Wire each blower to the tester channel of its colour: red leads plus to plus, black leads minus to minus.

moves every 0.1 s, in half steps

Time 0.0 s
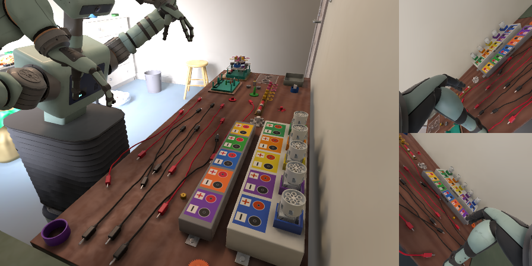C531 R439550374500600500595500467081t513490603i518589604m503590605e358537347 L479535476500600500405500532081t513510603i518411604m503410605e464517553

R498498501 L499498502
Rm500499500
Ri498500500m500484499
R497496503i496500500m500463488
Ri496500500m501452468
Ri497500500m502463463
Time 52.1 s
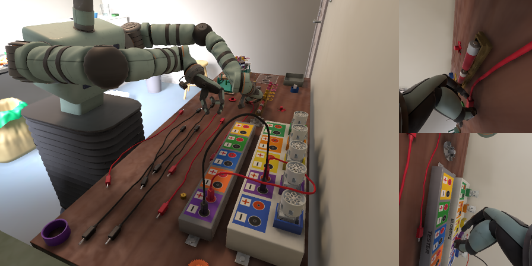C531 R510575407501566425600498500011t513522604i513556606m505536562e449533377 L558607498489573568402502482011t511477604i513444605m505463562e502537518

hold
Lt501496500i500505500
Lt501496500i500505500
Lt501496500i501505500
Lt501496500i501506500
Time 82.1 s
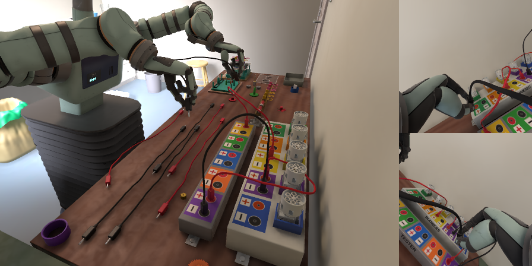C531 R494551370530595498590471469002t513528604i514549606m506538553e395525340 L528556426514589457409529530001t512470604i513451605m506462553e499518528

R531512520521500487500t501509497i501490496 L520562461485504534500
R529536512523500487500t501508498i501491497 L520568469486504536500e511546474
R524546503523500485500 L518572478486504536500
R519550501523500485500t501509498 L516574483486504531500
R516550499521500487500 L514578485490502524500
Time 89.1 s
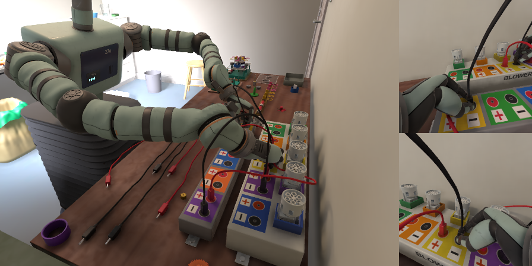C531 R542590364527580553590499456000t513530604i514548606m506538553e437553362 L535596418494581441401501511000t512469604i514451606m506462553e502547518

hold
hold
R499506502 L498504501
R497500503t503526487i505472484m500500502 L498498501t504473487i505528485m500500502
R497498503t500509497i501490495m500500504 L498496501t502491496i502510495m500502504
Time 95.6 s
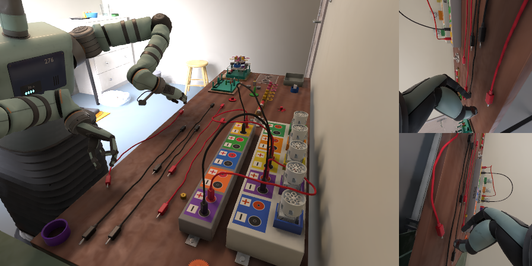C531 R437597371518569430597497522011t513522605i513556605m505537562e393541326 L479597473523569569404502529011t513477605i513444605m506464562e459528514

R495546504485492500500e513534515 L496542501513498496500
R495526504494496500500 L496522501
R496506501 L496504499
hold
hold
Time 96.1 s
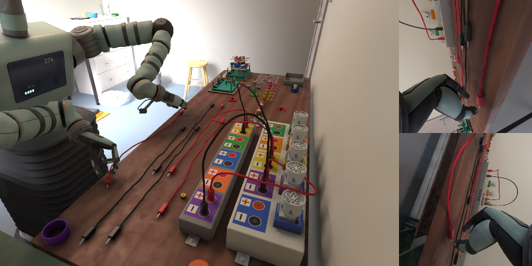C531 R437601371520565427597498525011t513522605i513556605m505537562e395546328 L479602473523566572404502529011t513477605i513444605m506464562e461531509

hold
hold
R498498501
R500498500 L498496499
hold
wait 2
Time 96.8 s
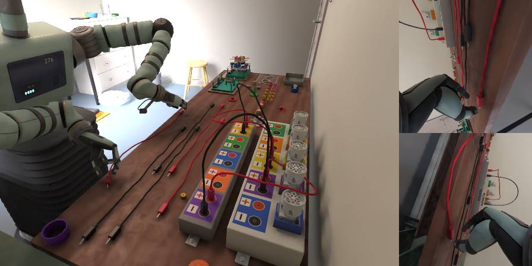C531 R437602371520566427597498525011t513522605i513556605m505537562e395546328 L479602473523566572404502529011t513477605i513444605m506464562e461531509

R494512502 L496512501
R492524502 L496524501
R494524502 L496524501
R496518501 L496518501
R498508501 L496508501
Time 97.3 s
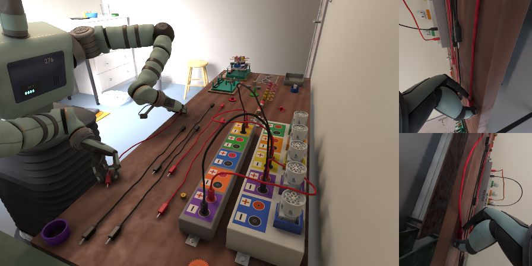C531 R437607371520565427597498525011t512523605i513556605m505537562e395550329 L479607473523566572404502529011t512477605i513444605m506464562e461535508

hold
hold
Rt501505500i500496500 Lt501494500i500505500
hold
Rt501505500i500495500 Li500505500
Rt501506500i500495500 Lt500494500i500505500
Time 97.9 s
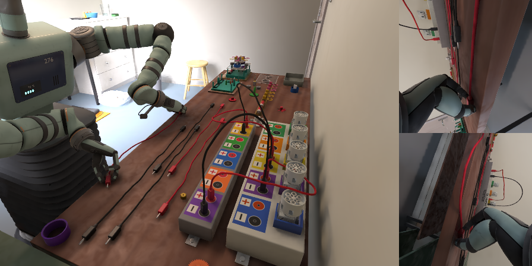C531 R437607371520565427597498525006t512526605i513553605m505537562e395550329 L479607473523566572404502529004t512473605i513448605m506464562e461535508

Ri501495500 Lt501494500i501505500
Rt501506500i501495500 Lt501498499i500502499
Rt501504499i501496499 Lt501493497i501507497m500500499
Rt501510496i501490496m500500498 Lt502487495i502513495m500500497
Rt502516493i502485493m500500497 Lt502483494i503516494
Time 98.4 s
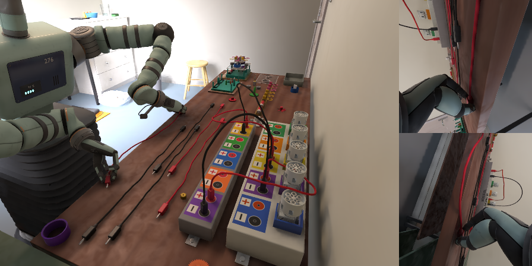C531 R437607371520565427597498525002t512529605i513550606m505537562e395550329 L479607473523566572404502529002t512471605i513450605m506464562e461535508

Rt502514495i502487495 Lt502489496i502510496m500500497
Rt501509497i501492497m500500497 Lt501493498i501506498m500500497
Rt501507498i501494498 Lt501492497i501508497
Rm500500497 Lt501493498i501506498m500500497
hold
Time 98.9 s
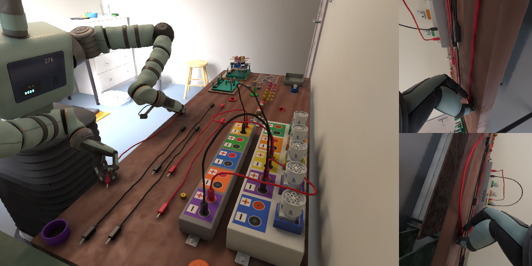C531 R437607371520566427597498525002t512529604i513550605m505537557e395550329 L479607473523566572404502529001t512471604i513450605m506463557e461535508

R498494501m500500497 L498494501m500500497
R498488501 L498490501
R498486501 L498488499
Rm500500498
hold
hold
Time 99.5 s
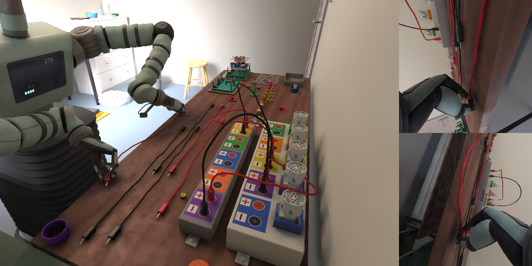C531 R437606371520566427597498525002t512529604i513550605m505537554e395549328 L479606473523566572404502529001t512471604i514450605m506463554e461534508

R508478500506502498500i501492498 L507474494496502499500t502492498i501508498m500499499
R518456499513504494500m500501499e495462489 L515450487489502499500
R522444496522506489500i501492497 L520432482479506500500
R524440495528508488500t501508497 L523422479470510498500t501492497
R525438495531510486500 L524418476466510498500
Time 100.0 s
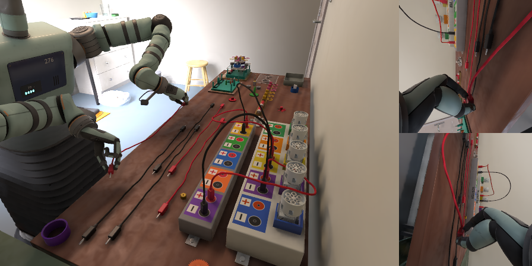C531 R442596370522575437597488519002t512529604i513549605m505538553e391541325 L484593469526576560406507532002t513470604i514450605m506462553e458527517

R525438495531510486500 L525418472465510500500t501490496i501510496
R525438493531510485500 L524418468465510500500t501492498i501508497m500500499
R525438493531510485500 L521418465464510498500t501491498i501509497
R525440493531510486500e473470485 L518422461464512498500t501489497i501511497
R525440493531510486500 L515426458464512498500t501487495i502512495
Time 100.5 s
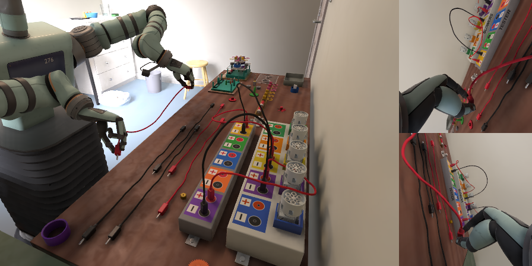C531 R450580369527587459596472504002t512529604i513549605m505538553e384532320 L490572458531591529409519537002t513470604i513450605m506462552e451520528

R525438493531510485500 L511428453465510500500t502485494i503514494
R524440491531510485500 L507432448465510500500t502484494i503516493
R524440489531510485500 L501440441464510498500t502482493i502517493
R522440489531510486500 L495446435462510499500
R522440489531510486500 L487456429463512501500i503517493
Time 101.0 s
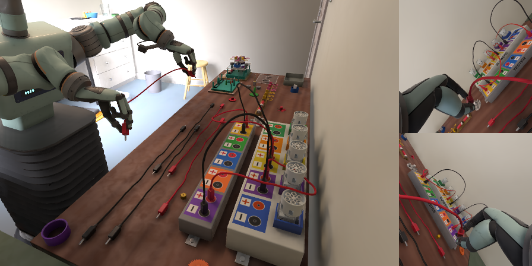C531 R457564367536592483591462484002t512529604i513549605m505538553e377528317 L492555442532595494413532537001t512470604i513451605m506462552e450518528

R521440487531512485500 L480468427465512500500
R518442484531510485500 L475480428466510498500e517508472
R513448480530510487500e477488492 L472490435468510499500
R504468486518506490500 L480494462481506499500
L491496490t503485494i503515494
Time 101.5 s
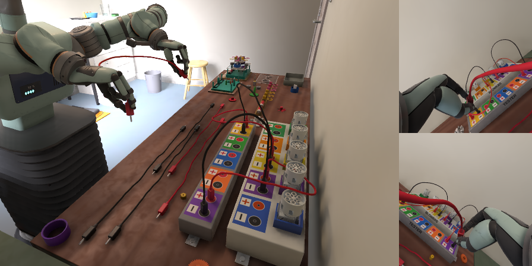C531 R462551363546589503584458466002t512529604i513549605m505538553e371525315 L487551424530589466416542534001t512470604i513451605m506462552e454519522

Lt502491497i502509497
Lt502493498i501508498
hold
hold
hold
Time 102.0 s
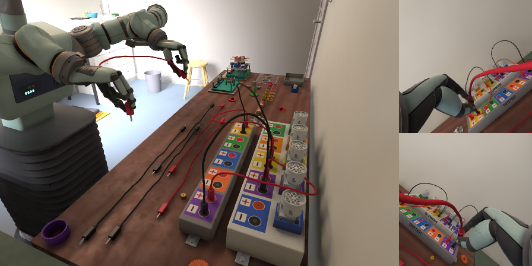C531 R462551364546589503584457466002t512529604i513549605m505538553e371525315 L487551424530589465416542534002t513471604i513450605m506462552e454520522

R498496501 B505502500
B517506500
B532511500
B542514500
B545515500
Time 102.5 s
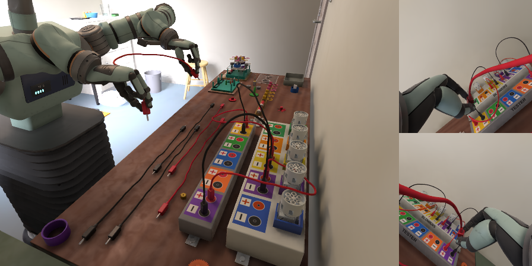C531 R474551363547588503584457466002t512529604i513549605m505538553e384525314 L499551423531589465416542534002t513471604i513450605m506462552e467520521

B541514500
Rt502508498 B532512500
B518507500
hold
hold
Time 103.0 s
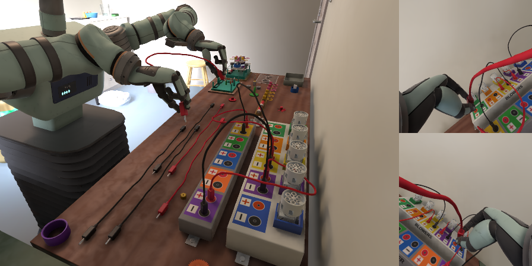C531 R490551363546589503584457466002t512529604i513549605m505538553e399524313 L515551423530589465416542534002t513471604i513450605m506462552e482519521

hold
hold
R508504500501500502500
hold
hold
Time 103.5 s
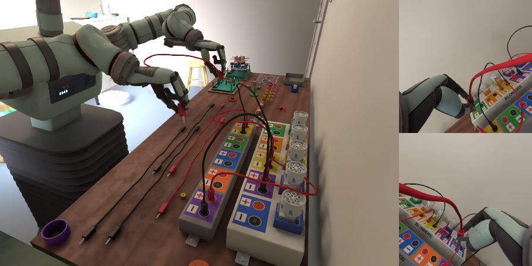C531 R490551362546589504584458466002t512529604i513549605m505538553e399525313 L514551422530589465416542534002t513471604i513450605m506462552e482520521

hold
hold
hold
hold
hold
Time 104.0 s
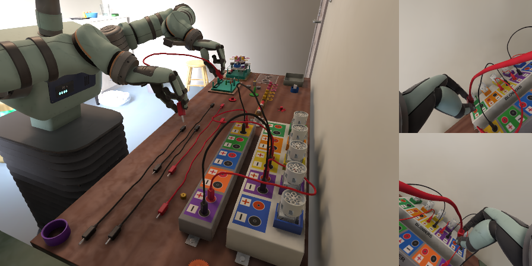C531 R490551362546589503584458466002t512529604i513549605m505538553e399525313 L514551422530589465416542534002t513471604i513450605m506462552e482520521

R521500506509500503500 L503502497497500503500t500491498i501509497
R545508510519500507500t501510497 L510508493493500504500
R559526510528498510500i501492497 L516518491490502507500t500491497
R563542508533498513500t502512497i502490497 L518528490488502510500t501491497i502509497
R556556504535498513500t502513496i502487496 L518534490486502510500
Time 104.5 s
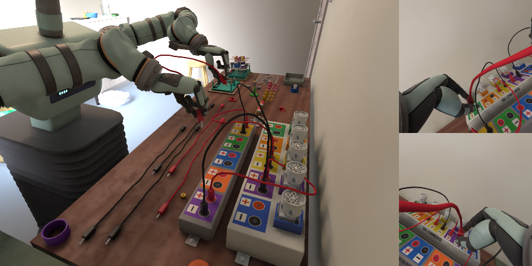C531 R502557364538590521587472460002t512529604i513549605m505538553e407529316 L517555420525588459414540532002t512471604i513450605m506462552e483523521

R544566501535500513500t503515495i503485495 L517536493484502511500
R535574498535500513500t503517494i503483493 L515538495484502511500
R530578495533498513500t503519492i503481491 L513538496486502510500
R525580495528498510500t503520492i502481491 L513536496490502509500
R521576494521500506500e516544512 L511530495493502506500
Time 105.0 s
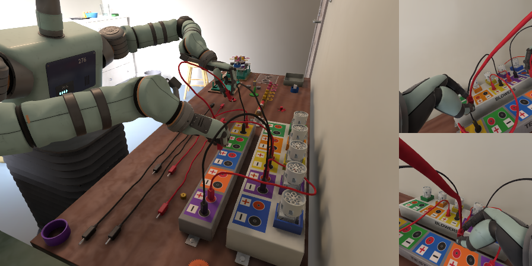C531 R512578365527583549590497456001t512530604i516548605m505538553e412543319 L522566418515584448411534529002t512471604i514450605m506462552e484532522

R515564494 L507522496
R507548496502500499500t504517493i502484493 L504516499
R502524499t504511496i502491496
R498506501t503509497i501493497 L498500501
hold
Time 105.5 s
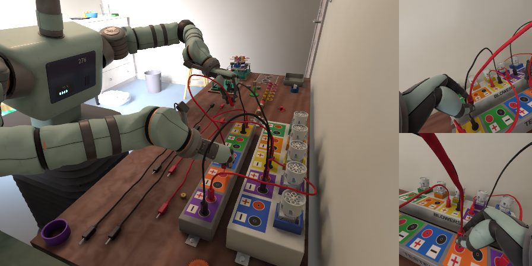C531 R514589364526581552590500456002t513529604i514549605m505538553e414549320 L524571417514583447411534529002t512471604i514450605m506462552e484535521

hold
Ri501491497 Lt503491497
hold
hold
hold
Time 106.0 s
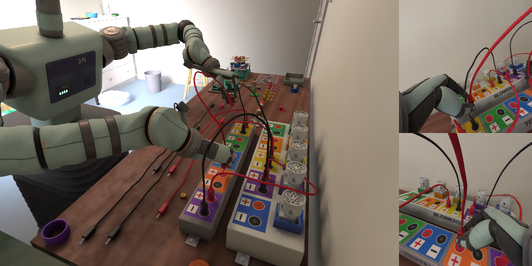C531 R514589364526581552590499456002t513530604i513550605m505538553e414549320 L524571417514583447411534529002t513471604i514450605m506462552e484535521

hold
hold
hold
R496502501
R496506499 L501496498
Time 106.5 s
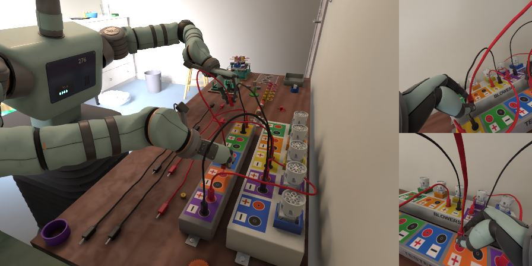C531 R514590364526581552590499456002t513530604i513550605m505538553e414549320 L524571417514583447411534529002t513471604i514450605m506462552e484535521

R496508499 L519494486500500506500
R498508499 L538494472498500513500e514488462
R498506499t500508497 L559496460497502520500t501490497e520484440
R496504499500502500500 L574498449499502523500t501488496i501511496e523490422
R494502502501508502500 L583504444499502525500t501486495i501513495e523500408
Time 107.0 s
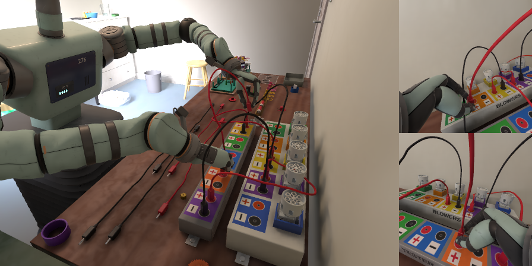C531 R514592363527581552589500455002t513529604i513550605m505538553e413550320 L538571407499584446407519530001t513470604i514451605m506462552e488532509

R494500502501514502500 L583512444497502526500t502484494i502515494
R496498501500518500500t501511497i502489496 L577528450497500526500t502482493i503517493
R497498503500518500500t501513496i502487495 L565544458497500524500t503480492i504519492
R497498503500518500500t501511497i502489496 L540552473498500515500t503479492i504520491
R497498503500518500500t501508498i502491498 L519548488
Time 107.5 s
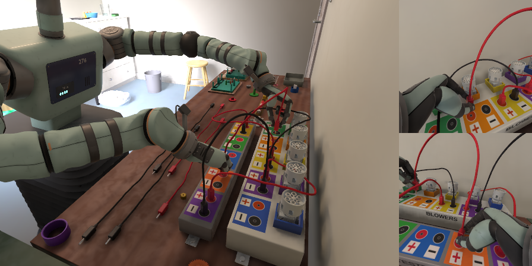C531 R514593363535581547580500441002t513529604i513549605m505538553e414552320 L555582396482581445405500532000t512470604i513451605m506462552e491541484

R497496503t501510497i502489497 L506526498498498501500
R497496503499504498500t501513496i502487496 L499508502t502482493i503517493
Rt501509498i501491497 L496498501t501488496i502512496
R498496501500500500500t501509497 Lt502490497i502510497
hold
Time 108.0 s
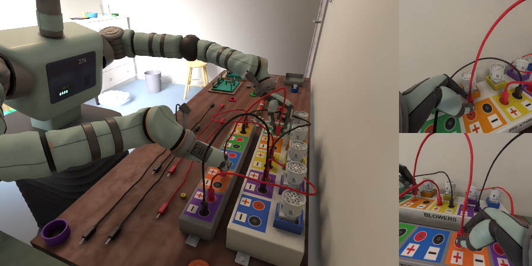C531 R513592363537581546578500438002t513529605i514549605m505538553e414553321 L556584395482581444405500531001t512470604i513450606m506462552e490544482

Lt502490497
hold
hold
L495496504
L493496504
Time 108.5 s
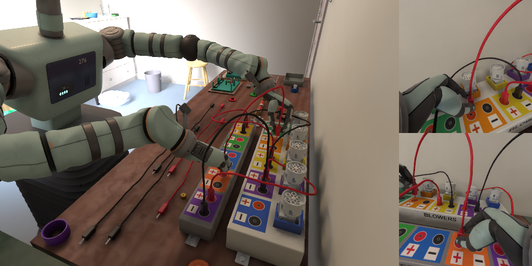C531 R514592363537581546578500438002t513529604i514549605m505538553e414552321 L556584396482581444405500531001t512470605i514450606m506462552e490544482

hold
hold
hold
hold
L495500504
L493504504
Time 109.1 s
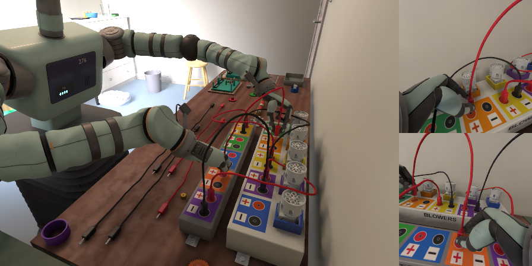C531 R514592363537581546578500438002t513529604i514549605m505538553e414552321 L555585396482581444405500531001t512470605i514450606m506462552e490544483

L495506504
L495506504
L495506504
L496504507
hold
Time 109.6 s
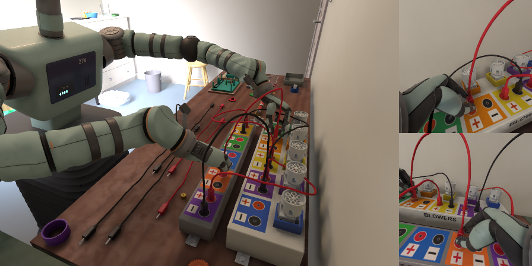C531 R514592363537581546578500438002t513529604i514549605m505538553e414552321 L555587397482581444405500531001t513470605i514450606m506462552e490545484

hold
Lt501487496i501513496
Lt501485495i502515495
Lt502483494i503517493
Lt502481493i504519492
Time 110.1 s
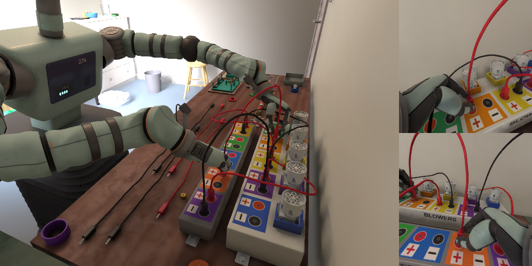C531 R514592363537581546578500438002t513529604i514549605m505538553e414552321 L555587397482581444405500531001t513470605i515451606m506462552e490545484

Lt502479491i503521490
Lt502485495i502515495
Lt502483494i503517494
Lt503481492i503519492
Lt502487496i501514495
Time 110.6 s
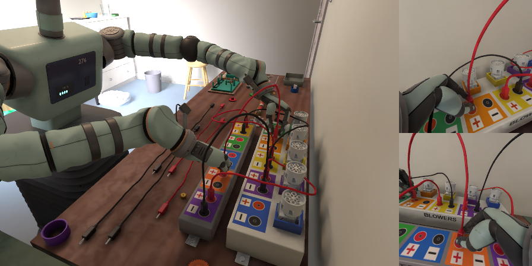C531 R514592363537581546578500438002t513529604i514549605m505538553e414552321 L555587397482581444405500531001t512470605i513451606m506462552e491545484

Lt502484495i503516494
Lt502482494i503517493
R497498503t501512496i501488495 L496498501t503476490i504524489m500500501
R499500502t502516494i502484493 L496500501t505466481i507533480
R498504501 L496504501t506463478i508535477
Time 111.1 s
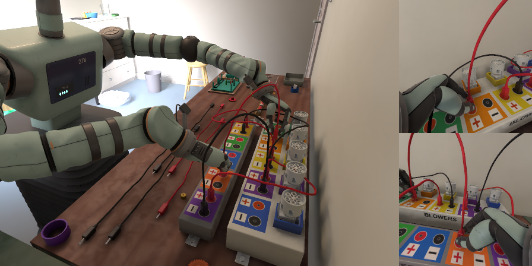C531 R514593363537581546578500438002t512529604i513548605m505538553e414553321 L555587397482581444405500531000t512469605i513451606m506463553e490545484

R496508501t502518494i503484493 L496508501
R497510503t503521492i504480491 L496510501
R499514502t503525489i504477488 L496514501
R498518501t504528487i506474486 L496518501
R499520502t504531484i506471483 L496518501
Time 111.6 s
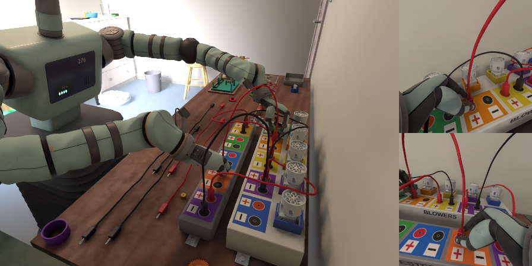C531 R513595363537581546578499438001t514530604i514548605m505538553e414554321 L555590397482580443405501531000t513468604i514450606m506462553e490547483

R499518502t504533482i506468480 L496516501
R499516502t504533481i507468479 L496516501
hold
Rt503532482
hold
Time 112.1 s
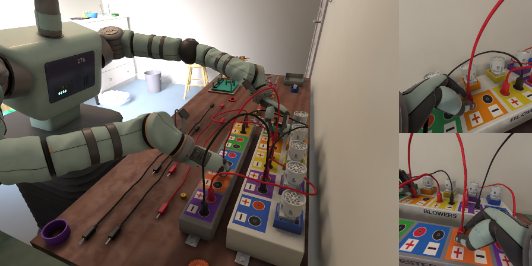C531 R513596363537580546578499438000t515531604i514549605m505538553e414555321 L555590397483580443405501531000t514467604i514449606m506462553e490548483

hold
hold
hold
R499504502t500517493i503481492 L496506501t503469483i507534480
R498498501t499500500i500499500e502490501 L496498501t501484493i503520491m500500503
R498496501t500499500i500501500 L496496501t499503499i500502498m500502505
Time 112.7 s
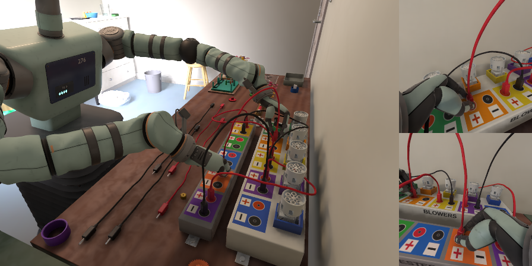C531 R513595363537581546578500438002t514529604i514550605m505538553e414554321 L555590397482581444405500531000t514468604i514449606m506463555e490547484

R496492499t500499500i500502500 L495492506t499510500i499495499m500501505
R487474491t500499500i500502500 L489472518t498510500i498494499m499500505
R476452482 L479450533502500499500t499509501i499495500m499500505
R464434477t500500499 L449440540511502495500t500504501i499497500
R457426475498500501500t500499500i500499500m500499502 L423446542520502490500t500501500i499500500m500500502
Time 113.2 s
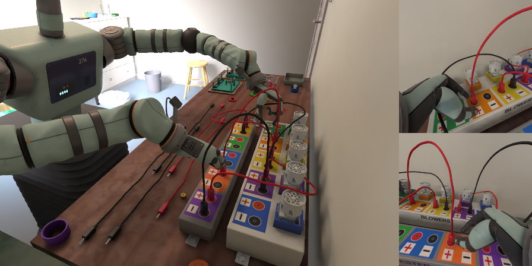C531 R508585359537581546578499438005t515528604i514552605m505538553e409548317 L548580404484584448405501531013t513479605i513442605m505464562e491539494

R458428479488498508500t499498500i499500500m500499503 L406458536524500482500t500499500i500501500e490428557
R462434484479496513500m500499506 L398466530527498477500e487434541
R464440490474494516500t498499500m500500504 L398466528529498477500e486444529
R462440492472494517500 L400460528527498477500i500501500e486446515
R461438495470496517500m500500502 L407448530527498477500e485446506
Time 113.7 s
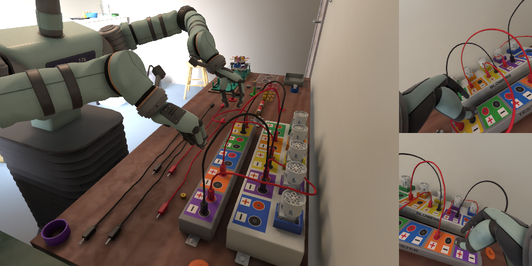C531 R497568354525593528581496441006t513526604i513552605m505537558e404533314 L522571413505595470406515531012t513478605i513443605m505464562e487521507

R458440498470496517500m500500502 L415436531527496479500
R456444505472494517500 L429426536528496481500
R453448512472494517500m500500502 L444420544529496485500
R451460525470496519500m500500502 L458436563530496489500
R449474540472496519500 L473458585531496491500
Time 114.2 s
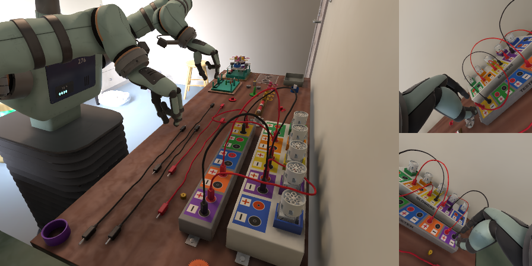C531 R484555357509600502584494447005t513526604i513552605m505537561e404519317 L507553427521598495408521532012t513478605i513444605m505464562e480506511

R455494553472496517500m500500502 L487482598531496491500
R464512561470496517500 L497502603531494491500
R470526561470494517500 L505514603532494495500
R474534560472494517500 L509522600532496497500
R476542553472496517500 L508530598533496499500
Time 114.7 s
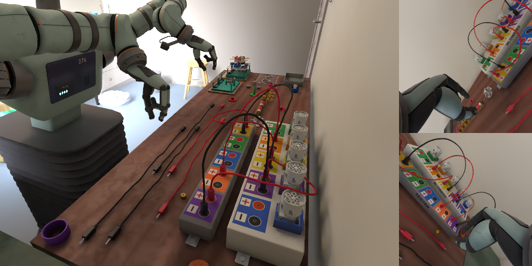C531 R474561372494596474588493453005t513526604i513552605m505537563e416510328 L508556455527594523408518534012t513478605i513444605m505464562e473506526

R480548546472496517500 L510536597533496499500
R483556541474496516500 L510542591533496499500e484518536
R486562536474496516500 L509552585533498499500
R490564528472496517500 L508564577533498499500
R490568522472494517500 L508576569533498499500
